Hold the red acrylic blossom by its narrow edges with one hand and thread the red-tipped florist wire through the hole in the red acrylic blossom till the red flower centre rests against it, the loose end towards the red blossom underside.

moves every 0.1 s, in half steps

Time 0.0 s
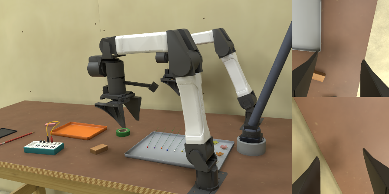C514 R540592630499600500449499414075 L482582492500600501450501413075

R500500500500500500481 L500500500500500500475
R497502495500494500500 L509502502
R492504485503486500500 L522508508500498497500
R479508466506466500500 L553516518498496493500
R464514444508444499500 L585526532496492489500
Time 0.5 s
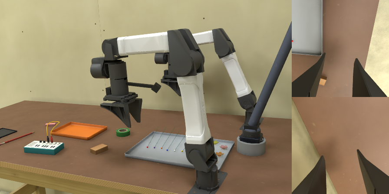C514 R538593627500600500455500411056 L486583493502600500449501414050

R450518426510424501500 L612534544494488485500
R443522416512410502500 L628538553494482482500
R438522412514404502500 L636540556494480482500
R435522409514398502500 L640540557493476481500
R432522409514398502500 L643544557493476481500
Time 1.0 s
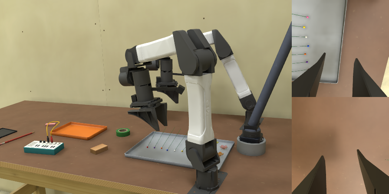C514 R528596608498600505507505400056 L510590500514599494451501413050

R431520408514396502500 L646548560493474481500
R428518406514396502500 L646550562494474479500
R426518404514396502500 L648546567494474479500
R426518404514396502500 L645544570492472478500
R429520407514396502500 L644544571492472478500
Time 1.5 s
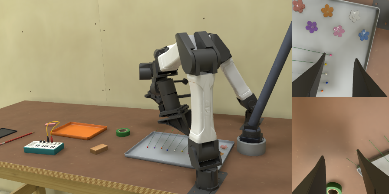C514 R516600588494599509563511423056 L537599509526596487456500410050

R432522409514398502500 L643544573492472478500
R434522411513398500500 L644544571492474478500
R439520423513410500500 L627538567494476479500
R449514439510426501500 L601528556497478482500
R463508464509448502500 L568516544
